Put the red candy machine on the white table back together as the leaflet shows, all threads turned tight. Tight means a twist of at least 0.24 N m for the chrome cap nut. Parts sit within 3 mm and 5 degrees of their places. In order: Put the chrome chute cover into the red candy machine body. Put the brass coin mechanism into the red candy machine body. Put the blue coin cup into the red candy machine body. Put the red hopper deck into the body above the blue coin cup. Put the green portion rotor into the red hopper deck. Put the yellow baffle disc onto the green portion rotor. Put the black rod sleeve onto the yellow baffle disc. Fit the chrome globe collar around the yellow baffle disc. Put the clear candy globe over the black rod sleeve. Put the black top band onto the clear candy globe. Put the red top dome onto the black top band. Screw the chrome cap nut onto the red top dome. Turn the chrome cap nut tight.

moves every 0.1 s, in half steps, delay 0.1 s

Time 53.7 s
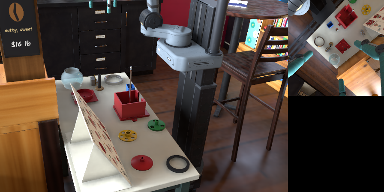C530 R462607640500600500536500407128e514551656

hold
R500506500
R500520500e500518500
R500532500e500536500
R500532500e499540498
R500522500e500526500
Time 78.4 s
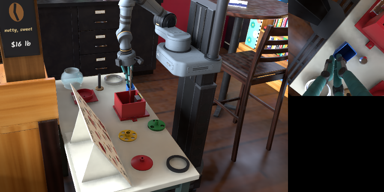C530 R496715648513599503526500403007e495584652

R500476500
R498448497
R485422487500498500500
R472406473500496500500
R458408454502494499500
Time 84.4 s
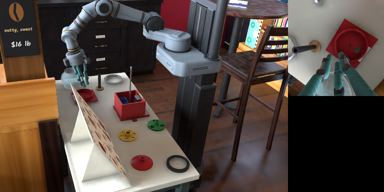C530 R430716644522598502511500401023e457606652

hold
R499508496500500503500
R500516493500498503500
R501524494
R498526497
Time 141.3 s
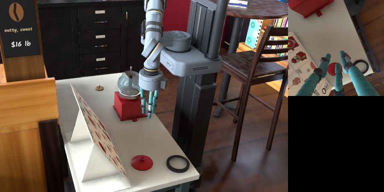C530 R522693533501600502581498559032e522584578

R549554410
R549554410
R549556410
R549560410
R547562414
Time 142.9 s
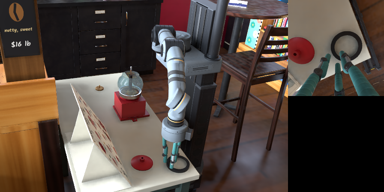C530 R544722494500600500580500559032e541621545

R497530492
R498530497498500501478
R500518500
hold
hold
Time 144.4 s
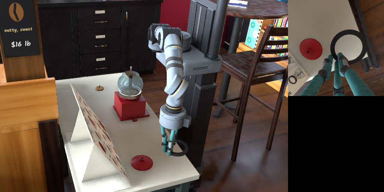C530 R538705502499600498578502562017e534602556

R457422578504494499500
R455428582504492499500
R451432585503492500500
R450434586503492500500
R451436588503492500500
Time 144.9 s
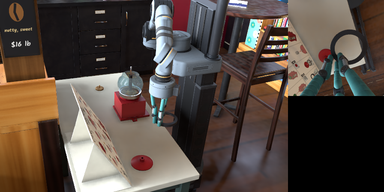C530 R525683526499600498573503568017e525581578

R451440588504492499500
R449442589504492499500
R448444590503492500500
R449444592503492500500
R447446593503492500500
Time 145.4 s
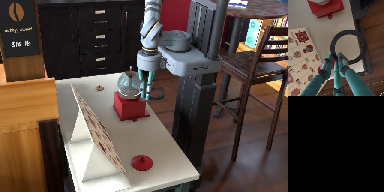C530 R513669548499600498568503573017e517567603

R447448593503494500500
R446452594503494500500
R445456597503494500500
R445464597503494500500
R446472594
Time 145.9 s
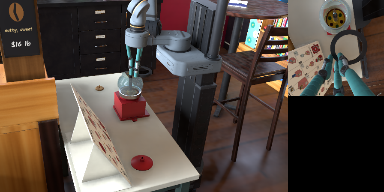C530 R499656574498600497564503577017e514560630

R453494581503498500500
R464518562
R478548534
R490568513
R497568502
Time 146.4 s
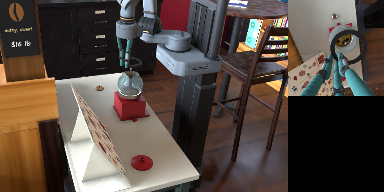C530 R490663590499600499562502578017e512559636

R500554500
R501528502
R501508502
hold
R500500500500500500492
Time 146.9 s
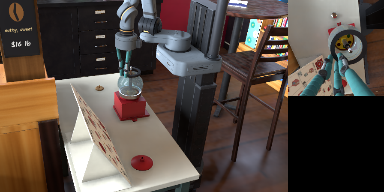C530 R490670590498600499562502578017e510561633

hold
R500502500
R500506500
R500508500
R500510500
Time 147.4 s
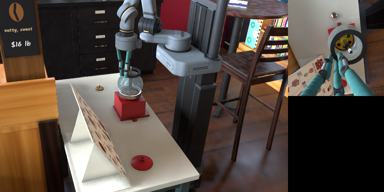C530 R490671590498600499562502578016e510561632

R498510501
R498510501
R500512500
R500512500
hold
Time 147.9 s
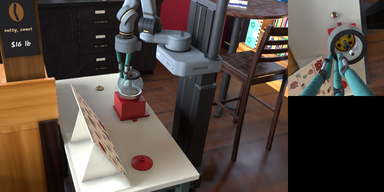C530 R490674590498600499562502578016e509562631

hold
R500504500500500500511
hold
hold
hold
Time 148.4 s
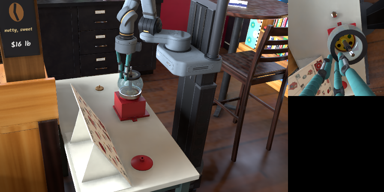C530 R490675590498600499562502578028e509562631

hold
hold
R500478500
R502458496500500500510
R505458484
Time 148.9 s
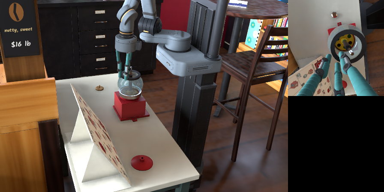C530 R490670590498600498562502578030e510561633

R509470466
R518494438
R526518415502500499500
R529536403
R529544400e497538404
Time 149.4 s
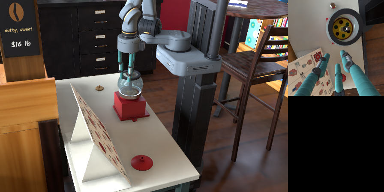C530 R495670572499600500562501578038e510564618

R528548401
R527550404
R529554403
R529556403500500500500
R529556405
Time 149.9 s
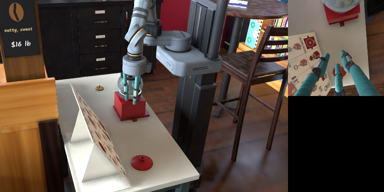C530 R502684545499600501562500578038e512576591

R527556407
R527558407
R525560408
R525562408497500500500
R524562409
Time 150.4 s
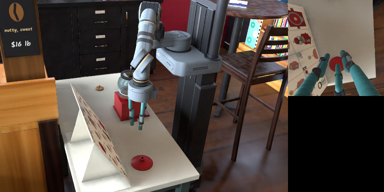C530 R510700520500600502563499578038e516594567

R523566412
R522566420
R516558442
R509546466
R501524484
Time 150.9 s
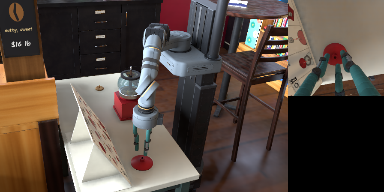C530 R515716502500600502563499578038e521614552

R498506494
hold
hold
R498508497
R497516492499498498500
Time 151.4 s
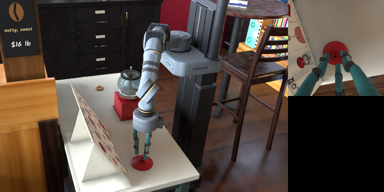C530 R514718501500600500562500578038e521615551

R498522494
R499524496
R499526498
R499522498
R500514500
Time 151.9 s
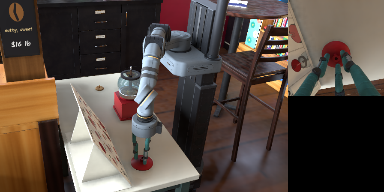C530 R514724501500600500562500579038e521620550

hold
hold
R500500500498500501475
hold
hold
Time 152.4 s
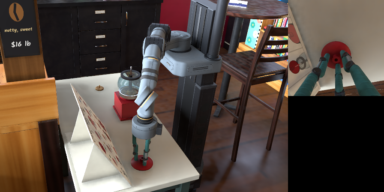C530 R514725501500600499562501579034e521620550

hold
hold
hold
hold
hold
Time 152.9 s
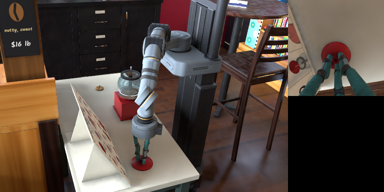C530 R514725501500600499562501579020e521620550

R500500500500500500490
hold
hold
hold
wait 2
R500480500
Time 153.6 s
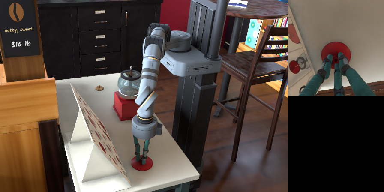C530 R514725501500600499562501579020e521620550

R498456504
R497428515502498499500
R495410529502496499500
R491406547500496500500
R489410561502494499500
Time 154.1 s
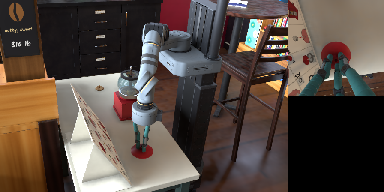C530 R513703508499600498560502580020e519603558

R489416571502494499500e484426568
R488422577503494500500
R486426584503492500500
R484430585503492498500
R485434587503492498500
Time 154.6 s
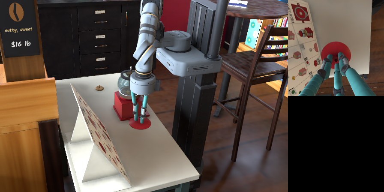C530 R509685528500600498555502584020e516582579

R485436589504492499500
R483438591503492500500
R483440591502492499500
R483440593502492499500
R483442593504492499500
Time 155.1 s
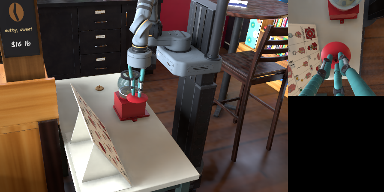C530 R505668553500600498548502588020e514567605

R484446595504492499500
R484448595503492500500
R482450599502494499500
R481452600502494499500
R482460602502494499500
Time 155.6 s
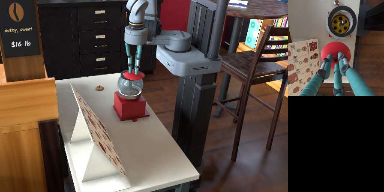C530 R500653582500600498542502591020e515559632

R484470598503496500500
R486488584503496500500
R487508565
R492526539
R495534516
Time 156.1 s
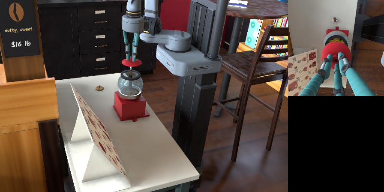C530 R497653599500600498540501592020e518557650

R500522503
R500506500
R501498502500500500500
hold
R500500500
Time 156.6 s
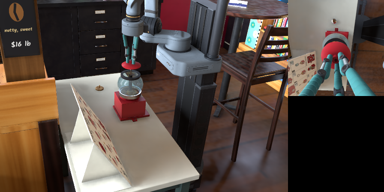C530 R497656600500600499540501592020e517557649

R498504501
R500506503
R500508503
R501510502
R500514500
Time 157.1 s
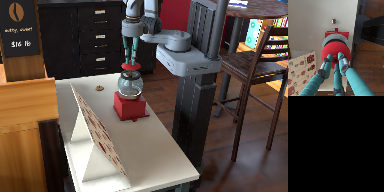C530 R497659600500600499540501592020e517558648

R500520500
R500534500
R500544500
R500538500
R500522500
